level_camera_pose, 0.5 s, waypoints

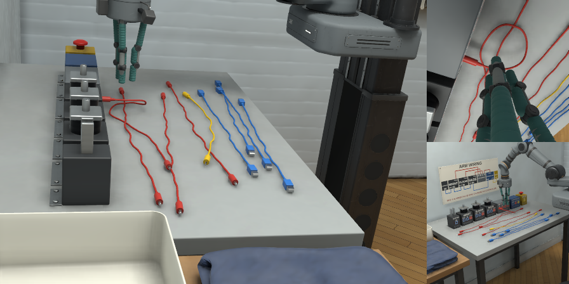R -172 397 1363, -1 100 0, 17 0 99, 23. Base. Camera 495, 4 37 93, 99 -10 0
R457599591499600500517500599023 B500500500

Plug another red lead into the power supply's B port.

R456599613500600500571500570022
